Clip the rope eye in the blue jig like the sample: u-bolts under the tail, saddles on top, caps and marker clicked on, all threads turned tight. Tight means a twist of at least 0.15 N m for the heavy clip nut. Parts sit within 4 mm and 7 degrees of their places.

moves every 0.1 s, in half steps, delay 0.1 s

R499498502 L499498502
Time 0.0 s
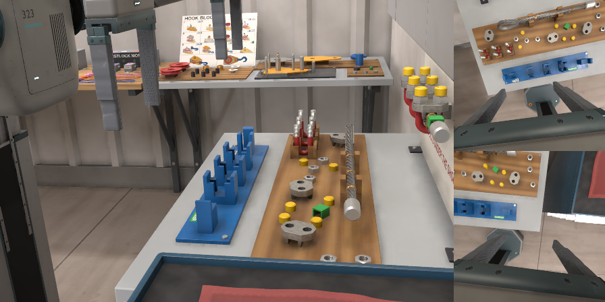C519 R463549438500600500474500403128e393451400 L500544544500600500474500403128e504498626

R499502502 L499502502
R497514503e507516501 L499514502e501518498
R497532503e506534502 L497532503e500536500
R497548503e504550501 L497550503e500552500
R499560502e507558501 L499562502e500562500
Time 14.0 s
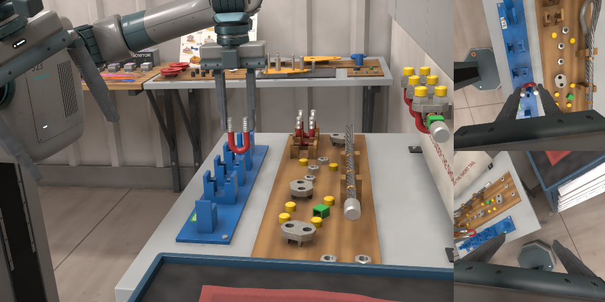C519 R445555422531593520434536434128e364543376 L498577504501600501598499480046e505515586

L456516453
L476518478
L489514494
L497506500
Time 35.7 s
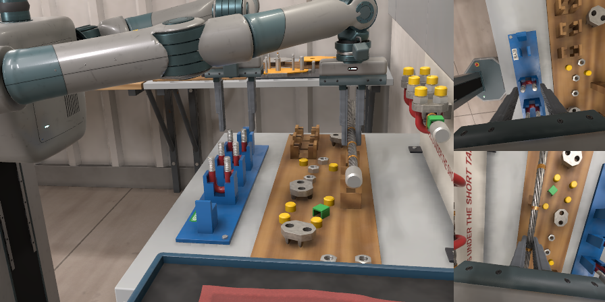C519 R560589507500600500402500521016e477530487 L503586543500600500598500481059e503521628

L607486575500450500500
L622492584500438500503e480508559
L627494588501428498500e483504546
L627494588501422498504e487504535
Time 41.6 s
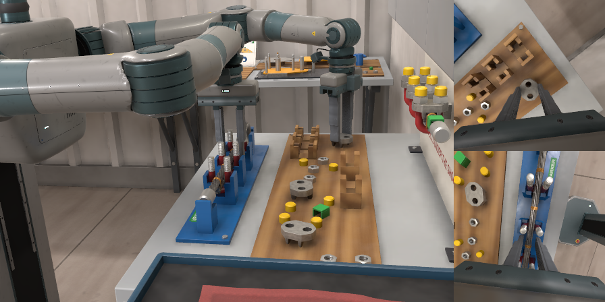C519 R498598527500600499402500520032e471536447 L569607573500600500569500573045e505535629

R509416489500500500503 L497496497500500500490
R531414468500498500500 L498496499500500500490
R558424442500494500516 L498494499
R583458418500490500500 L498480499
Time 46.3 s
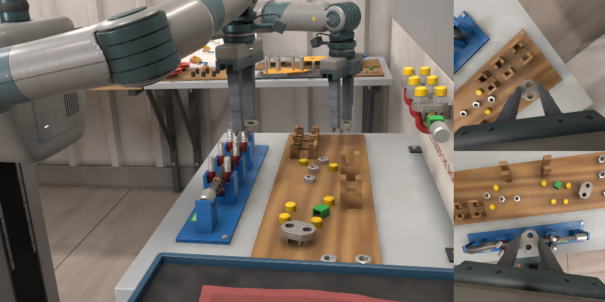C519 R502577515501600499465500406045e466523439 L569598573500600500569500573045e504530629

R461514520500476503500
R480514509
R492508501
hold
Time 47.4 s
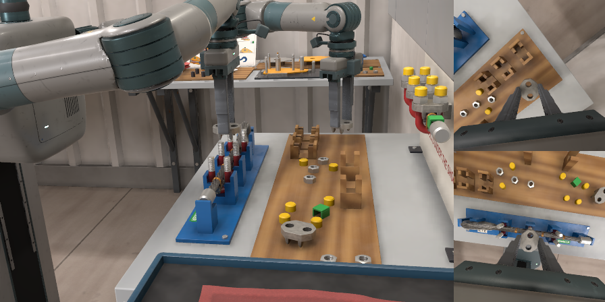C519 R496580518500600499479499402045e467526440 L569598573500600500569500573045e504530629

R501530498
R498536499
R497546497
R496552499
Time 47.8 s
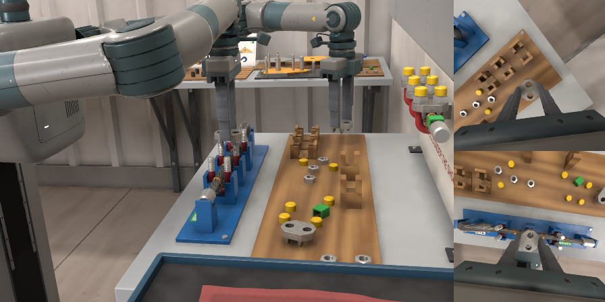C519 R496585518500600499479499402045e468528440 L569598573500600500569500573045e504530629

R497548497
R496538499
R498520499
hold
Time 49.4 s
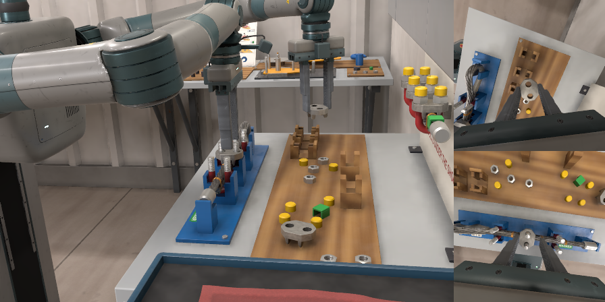C519 R498585514500600500479500402055e465528435 L549584564501600500599499514045e501524635

R556492359500520500500 L431484467502586501500
R559512352500524500500 L433486468500586500500
R559526352498526499500 L433486468499586502500
R559530355498528499503e460516441 L434486470499586502500
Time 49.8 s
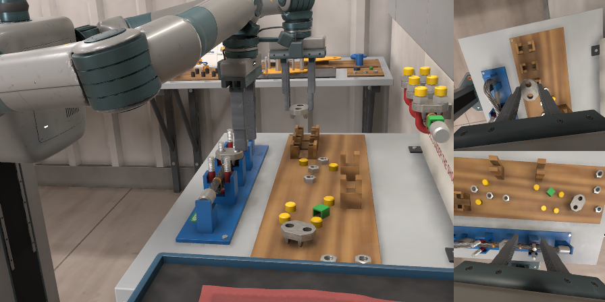C519 R508583490500600501467500406059e457531421 L538582558501600500593499462045e501523635

R559534355498526499500e465516451 L434486470502586501500
R559534355498526499500e469518459 L434484470502586501500
R554538361498522499500 L431484467500586500500e505494484
R547546376498518499500 L430484466500586500500
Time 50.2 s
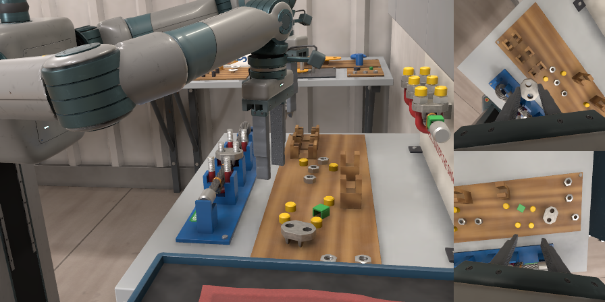C519 R518589465499600500453500412062e451533413 L527580553500600500562500421045e502523634

R536550408498512499500 L425484465500586500500
R523550444 L421486464502586501500
R512540473 L417486463502582501500
R503526490 L417486463500576500500
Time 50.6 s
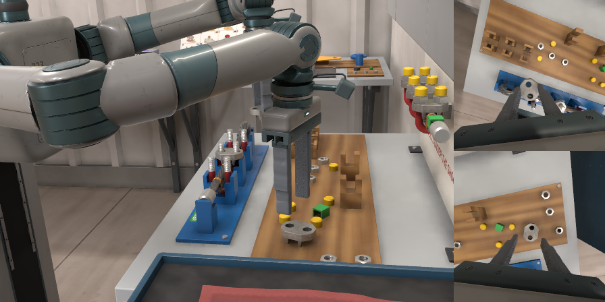C519 R524597450499600500447500415062e449537410 L516579548501600500521500402045e502522631

L427496466500558500500
L443506474499540502500e507504475
L466514485e505508484
L484512495e502506494
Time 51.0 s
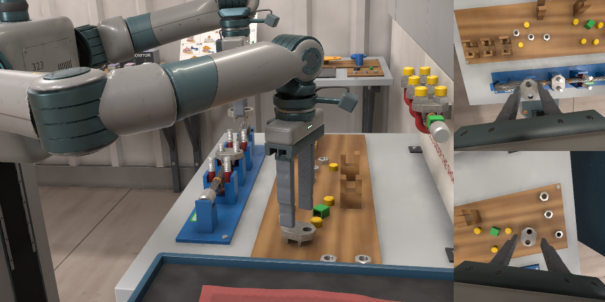C519 R524600449500600500447500415062e449539410 L502578542500600500481500402045e504522626

L494508501500502500500
hold
hold
hold
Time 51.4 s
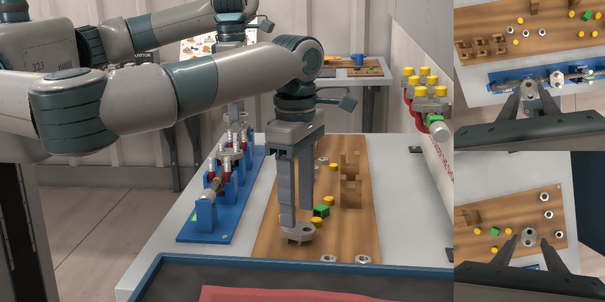C519 R525600449500600500447500415062e449539410 L501580541500600500479500402045e504523625

hold
hold
R497498503
R499498504 L499498502
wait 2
L499496502
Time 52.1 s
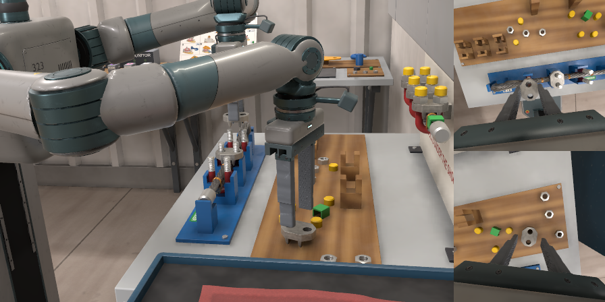C519 R525600449500600500447500415062e449539410 L501580541500600500479500402045e504523626

hold
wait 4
R498516499500502500500
R498534499
R498542499
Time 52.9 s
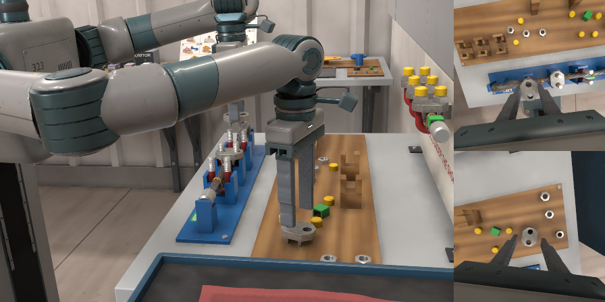C519 R525602449500600500446500416062e449540410 L502580542500600500479500402045e504523626

R500534500
R499520502
R499508502500500500460
R497500500498500499460
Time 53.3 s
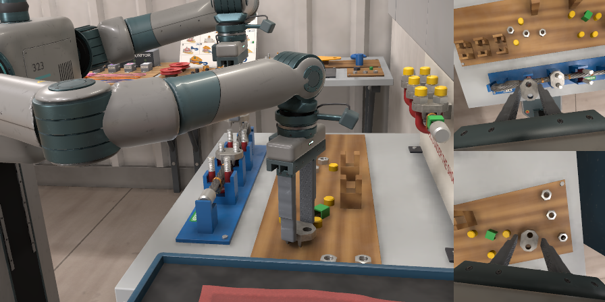C519 R525608449499600500446500416061e449542410 L502580541500600500480500402045e504523626

R497498500498500499460
R497498500501500498490
R497498500500500500490
R497498500500500500490
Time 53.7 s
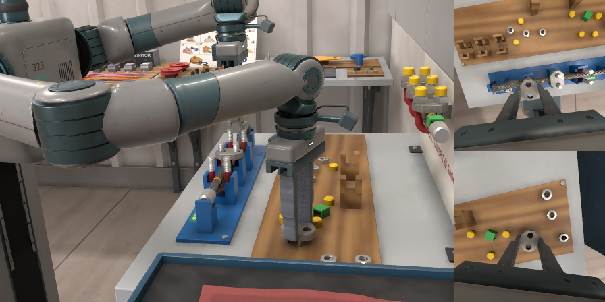C519 R525608449500600500446500416045e449543410 L502580542500600500479500402045e504523626

hold
hold
R499494502
R499482502
R496464505
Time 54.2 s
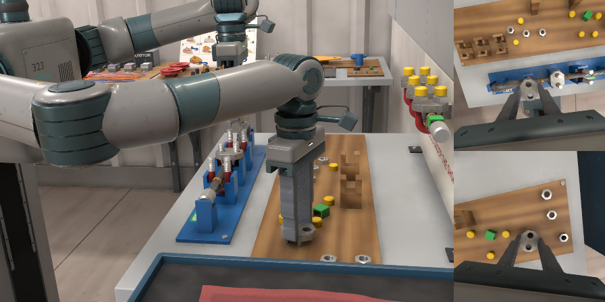C519 R525608449500600500446500416045e449542410 L502580541500600500479500402045e504523626

R484436520500496500500
R467416540500492500500
R446408569500486500500
R430412592500480500500
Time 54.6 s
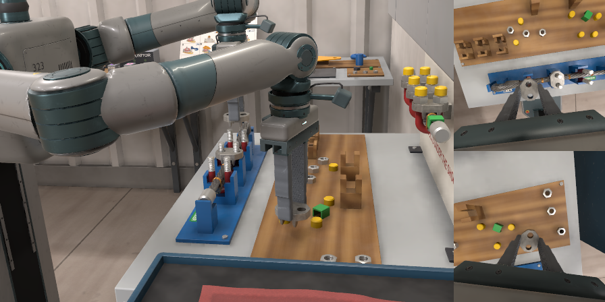C519 R521596455500600499449500414045e449536410 L502580541500600500479500402045e504523626

R417424608500472500500
R412434614502470501500
R409438617502468501500
R409442617500470503500
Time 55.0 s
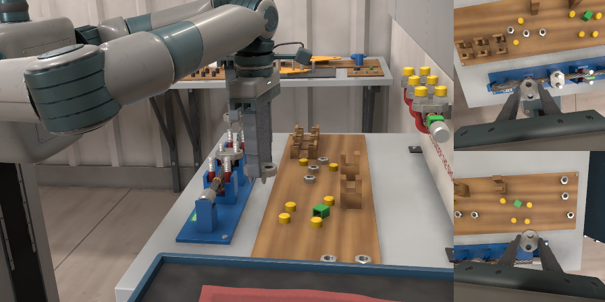C519 R507584474501600500464500407045e450530412 L502580542500600500479500402045e504523626

R413448612500472503500
R418460606500478503500
R436486582502486501500
R456510554502492501500
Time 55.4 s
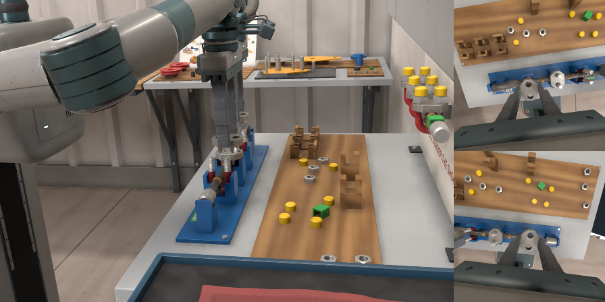C519 R494577492500600499478499403045e455525419 L502580542500600500479500402045e504523626

R477520528 L497498500
R488518511
R495508503
hold
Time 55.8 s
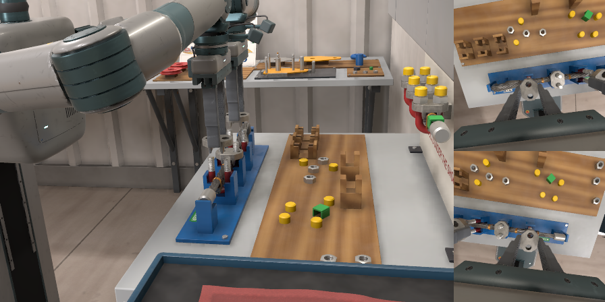C519 R491580495500600500479500402045e456527420 L502580542500600500479500402045e504523626

hold
L497496500
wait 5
R498508499e500502500 L496506499
R498520499 L494518501
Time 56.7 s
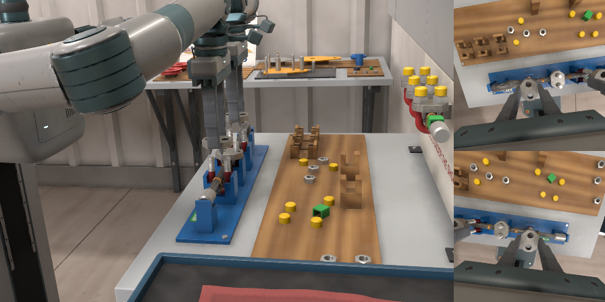C519 R491581495500600500479500402045e456528420 L501580542500600500480500402045e504523626

R498532499 L494532501
R498538499 L497538500
R500546500 L497546500
R498550499 L497548500
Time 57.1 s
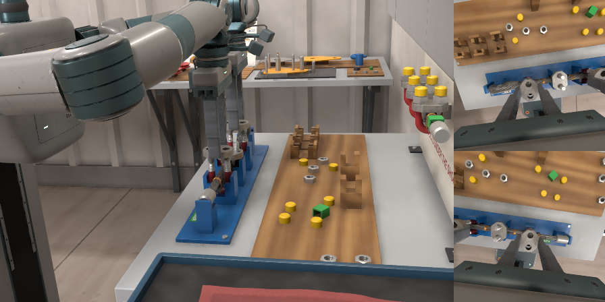C519 R491588495500600500479500402045e456531419 L501587542500600500480500402045e505527626

R497546500 L497546500
R496538499 L497536500
R497520500 L497522500
R497508500
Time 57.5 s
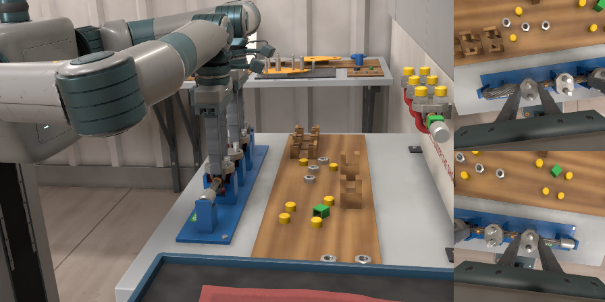C519 R491595495500600500479500402045e456536418 L501595542500600500479500402045e505532626

hold
hold
R499498502500500500510 L498498499500500500510
L498496499
R497496500
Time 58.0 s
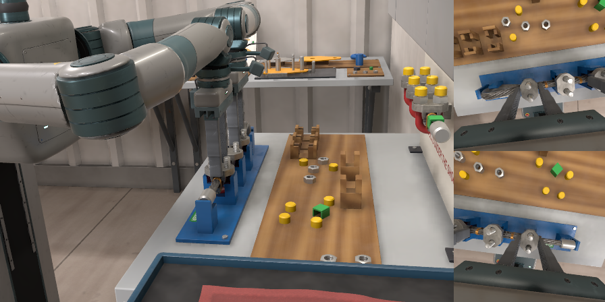C519 R491595495500600500479500402055e456536419 L501595542500600500480500402055e505532626

R497494500 L497492500
R497482500 L497482500
R500466497 L500468500
R509444486 L512446492
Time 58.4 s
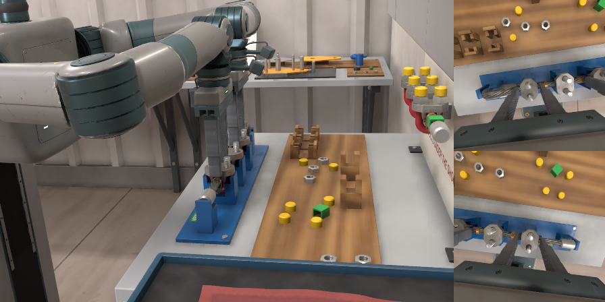C519 R491594495500600500479500402055e456535419 L501593542500600500479500402055e505531626

R521430468500498500500 L531434478500500500496e502464476
R542438433500494500500 L559450456500502500500e508474452
R563460404500490500495 L589478436500504500493e513490433
R576490384500488500500 L605514426500506500500e517512419
